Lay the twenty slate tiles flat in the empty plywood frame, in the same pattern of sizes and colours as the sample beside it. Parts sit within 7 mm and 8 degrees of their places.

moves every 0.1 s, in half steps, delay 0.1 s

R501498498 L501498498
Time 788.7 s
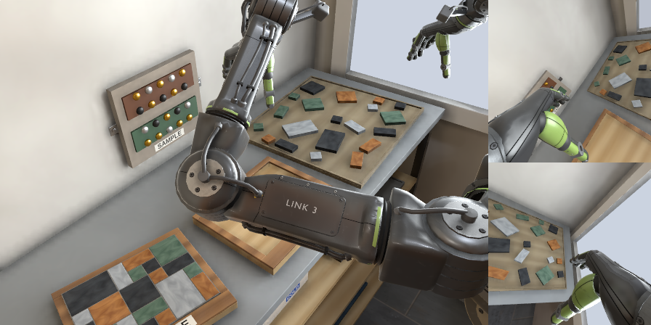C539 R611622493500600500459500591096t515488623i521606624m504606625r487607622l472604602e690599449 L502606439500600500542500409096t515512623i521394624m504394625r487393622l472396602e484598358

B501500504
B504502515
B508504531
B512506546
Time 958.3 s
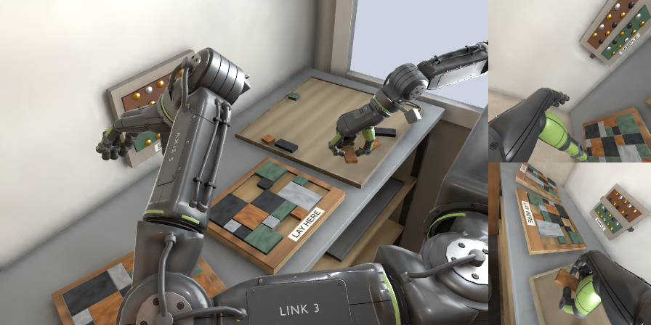C539 R554662451492600499401492489013t518526607i517566608m507544564r491541557l479541552e653608476 L454607381471594485579515440096t515512623i521394624m504394625r487393622l472396602e475596305

R465496464500462503500e448508520
R466498462500462503500e446506518
R466498462497462503500r500502499
R466498462497462503500
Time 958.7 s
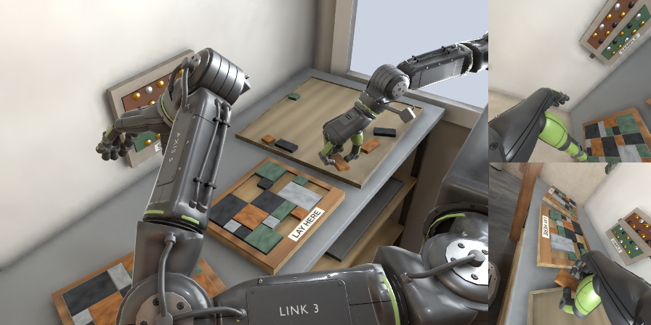C539 R547662444491600496408491462014t518526607i517566608m507545563r490542556l478542551e641610480 L454607381471594485579515440096t515512623i521394624m504394625r487393622l472396602e475596305

R465500464497462503500
R465500464497462503500
R465502464499462502500
R467504465499464502500
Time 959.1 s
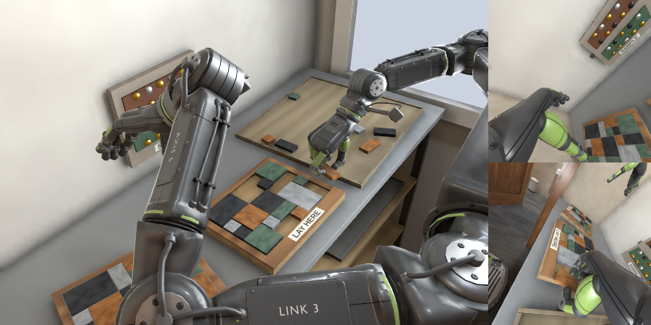C539 R538662436491599492423488437014t518526607i517566608m507545563r490543556l478542551e627614483 L454607381471594485579515440096t515512623i521394624m504394625r487393622l472396602e475596305

R474510471499472502500
R482512481499484502500
R492508488499492502500
hold
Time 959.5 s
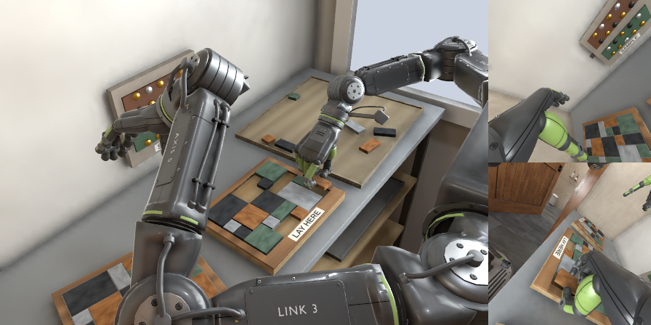C539 R533664431492599489435487425014t518526607i517566608m507545563r490543556l478542551e619617483 L454607381471594485579515440096t515512623i521394624m504394625r487393622l472396602e475596305

hold
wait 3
R502498501
hold
hold
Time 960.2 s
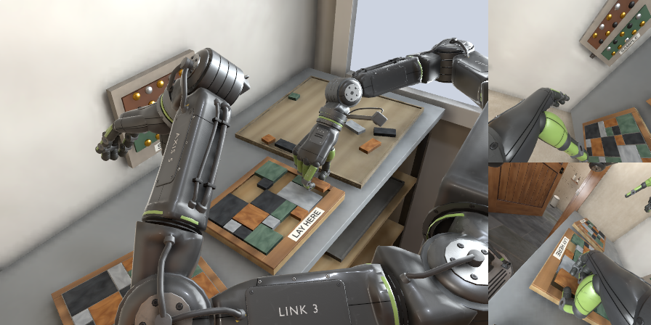C539 R533665431492599489436487424014t518526607i517566608m507545563r490543556l478542551e619617483 L454607381471594485579515440096t515512623i521394624m504394625r487393622l472396602e476596305

Rt499508496
hold
hold
R503502500503500500500
R503506500504498501500
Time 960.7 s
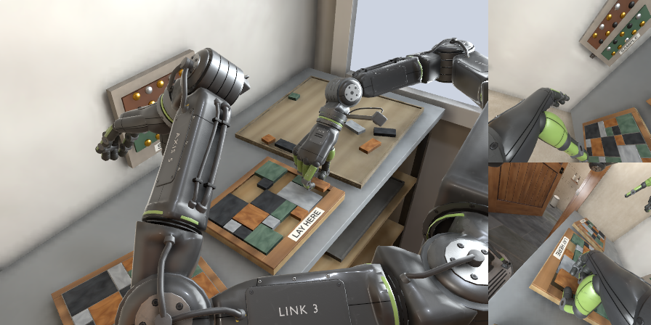C539 R533665431492599489436487424014t517527607i517566608m507545563r490543556l478542551e619617483 L454607381471594485579515440096t515512623i521394624m504394625r487393622l472396602e475596305

R504508498
R501508498
R500506500
R498504499
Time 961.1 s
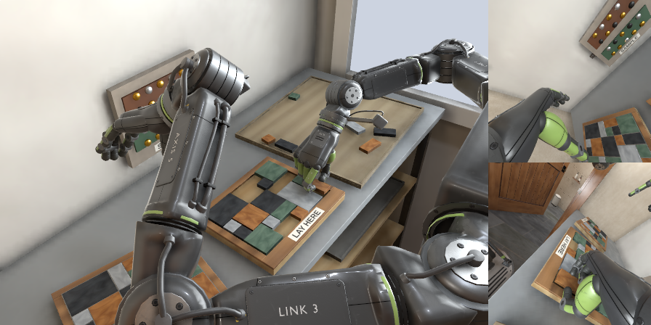C539 R533667431492599491437488424014t517527607i517566608m507545563r490543556l478542551e619618482 L454607381471594485579515440096t515512623i521394624m504394625r487393622l472396602e475596305

hold
hold
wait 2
Rt500505498i501493498
R501496498t500502499i500498499
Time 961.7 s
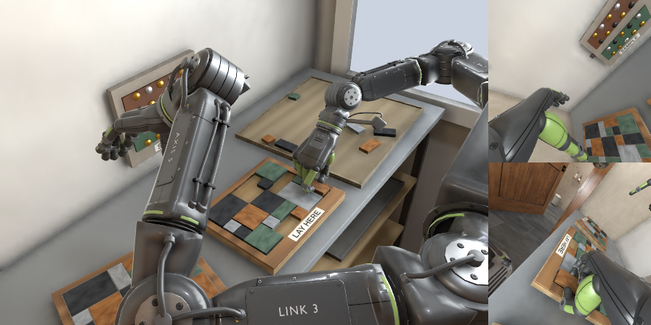C539 R533667431492599491437488424014t517527607i517566608m507545563r490543556l478542551e619618482 L454607381471594485579515440096t515512623i521394624m504394625r487393622l472396602e475596305

Rt500499500i500501500
R501494498t500496500i500503500
R501486498t499494501i499505500
R503478503t499495500i499505500m500499505r500498504l500499502e499486502
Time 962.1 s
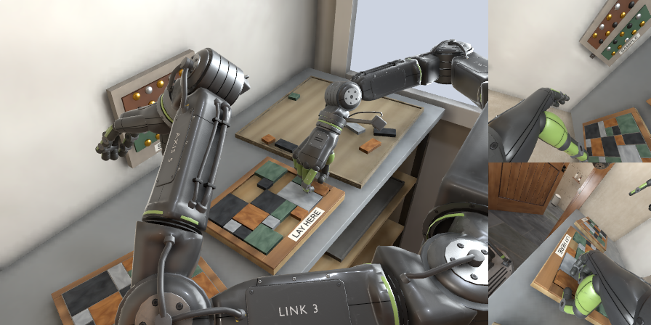C539 R533666431492599491437488424018t517523607i517569608m507545563r490543556l478542551e619617482 L454607381471594485579515440096t515512623i521394624m504394625r487393622l472396602e475596305

R512476517500502500500t500498499m500498507l501498506e517480504
R521478535501506498500i500501499m500499509r500498507l500499504
R531484554501508498500r500500504l500499502
R540490568501510498500m500501504r500500502l500500502
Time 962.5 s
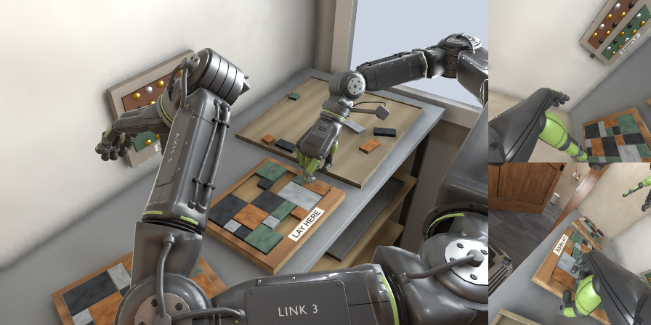C539 R536662438492599492434489426021t516521606i517572608m507543571r490541562l478540556e625614483 L454607381471594485579515440096t515512623i521394624m504394625r487393622l472396602e475596305

R545496581501512498500m500500503r500500502
R547498587501512498500
R549498589503512497500r500500502l500500502
R549498589503512497500r500500502
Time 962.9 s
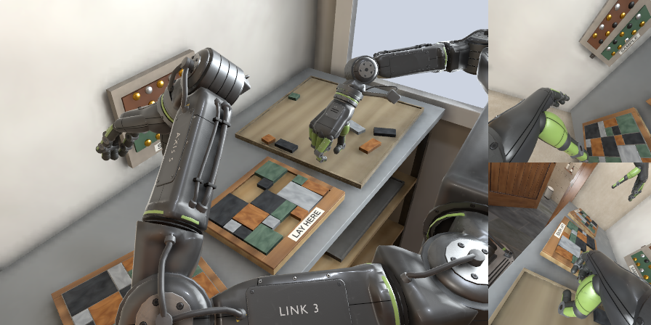C539 R547662456493600493427490432021t517521606i517572607m507543574r490541564l478540558e640612481 L454607381471594485579515440096t515512623i521394624m504394625r487393622l472396602e475596305

R549498589503512497500
R549500589503512497500r500499501
R549500589503512497500r500499501l501499501
R549498586503512497500
